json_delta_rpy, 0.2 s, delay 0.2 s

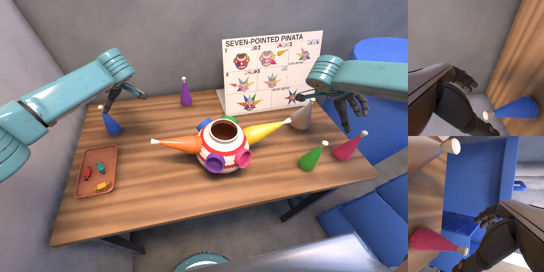R 419 -555 157, -62 -35 -70, 50 -87 0, 86, tips 15 -4 125, 21 98 126, 4 97 126. L 667 214 163, 0 57 -82, -100 1 0, 85, tips 15 4 125, 21 -96 125, 4 -97 125. Base. Camera 137 -15 569, 60 -12 -79, -20 -98 0

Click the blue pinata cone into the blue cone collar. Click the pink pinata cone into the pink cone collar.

{"right": {"position": {"x": -11.5, "y": -6.2, "z": -34.4}, "rotation": {"roll": -0.2, "pitch": -0.4, "yaw": 0.0}, "grip": 0.76, "thumb": {"thumb_x": 0.1, "thumb_y": 1.5, "thumb_z": 0.0}, "index": {"index_x": -0.1, "index_y": -2.9, "index_z": 0.1}, "middle": {"middle_x": 0.0, "middle_y": -3.2, "middle_z": 0.0}}, "left": {"position": {"x": 0.4, "y": 11.1, "z": -34.6}, "rotation": {"roll": 0.1, "pitch": -0.2, "yaw": 0.2}, "grip": 0.75, "thumb": {"thumb_x": 0.2, "thumb_y": -2.7, "thumb_z": 0.1}, "index": {"index_x": -0.2, "index_y": 3.4, "index_z": 0.0}, "middle": {"middle_x": 0.0, "middle_y": 3.5, "middle_z": 0.0}}}
